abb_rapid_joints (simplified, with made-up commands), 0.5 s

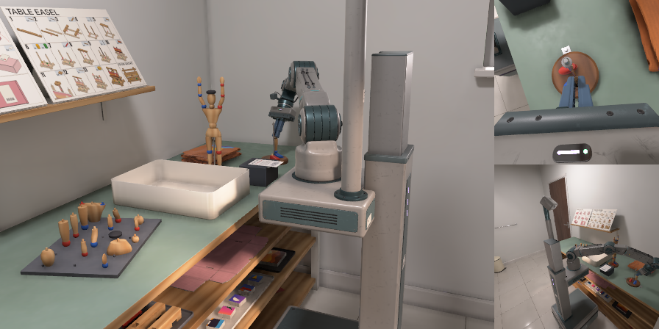R joints 64 67 3 43 17 92 -140, 414 -522 117, 13 47 -87, 96 -26 1, 5. Torso joints 481. Base. Camera -362 1367 564, 42 -86 -27, -90 -43 -3
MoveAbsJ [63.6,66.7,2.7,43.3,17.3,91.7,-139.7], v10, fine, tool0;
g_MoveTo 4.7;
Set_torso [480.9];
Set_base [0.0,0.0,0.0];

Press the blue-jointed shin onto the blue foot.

MoveAbsJ [63.6,67.6,2.8,43.0,17.2,91.2,-139.8], v10, fine, tool0;
g_MoveTo 0.0;
